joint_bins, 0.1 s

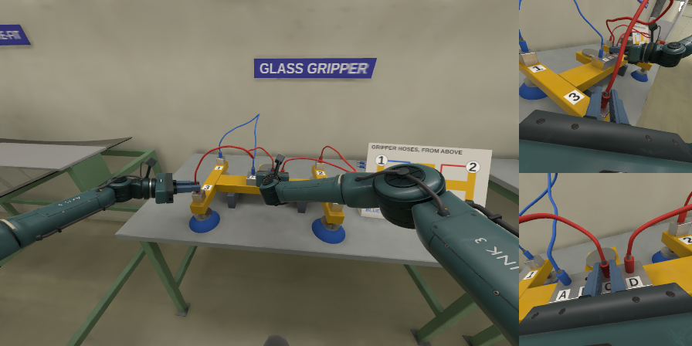R joints 91 1 -121 63 -165 56 114, 717 3 166, 97 0 -24, -1 -100 -2, 15. L joints 62 62 -72 77 -22 45 -90, 586 266 172, 49 -84 -25, -86 -50 -2, 15. Torso joints 373. Base. Camera 115 7 524, 85 7 -52, 8 -100 0

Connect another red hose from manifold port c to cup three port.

128 126 124 126 129 127 131 0 126 127 128 126 129 128 125 1 130 128 128 128
